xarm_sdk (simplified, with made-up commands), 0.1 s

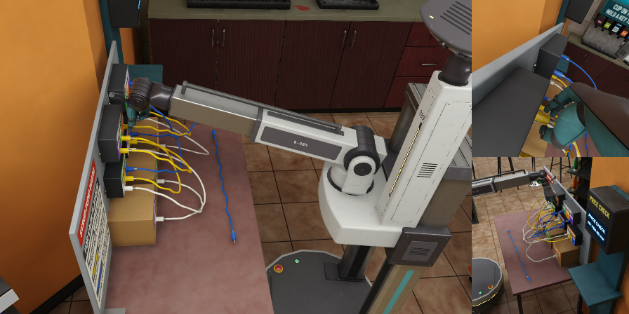R 841 -142 1133, 25 14 -96, 7 -99 -13, 24, tips 15 28 122, 24 67 123, 6 67 123, -9 32 79, -18 32 70. Base. Camera 470 1074 2095, -1 -75 -66, -100 -4 6
arm.set_servo_cartesian([840.8, -142.2, 1132.9, -172.3, -15.1, 1.9])
arm.set_gripper_position(215)
arm.move_thumb(14.9, 28.2, 122.2)
arm.move_index(23.8, 66.7, 123.4)
arm.move_middle(6.5, 66.8, 122.8)
arm.move_ring(-8.8, 31.6, 78.7)
arm.move_little(-18.2, 32.3, 70.3)
base.move(0.0, 0.0, 0.0)

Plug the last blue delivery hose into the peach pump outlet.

arm.set_servo_cartesian([835.7, -144.3, 1137.7, -171.9, -15.4, 1.3])
arm.set_gripper_position(216)
arm.move_thumb(14.8, 28.4, 122.2)
arm.move_index(23.6, 67.3, 123.1)
arm.move_middle(6.5, 66.4, 122.7)
arm.move_ring(-8.8, 31.5, 78.4)
arm.move_little(-18.0, 32.6, 70.9)
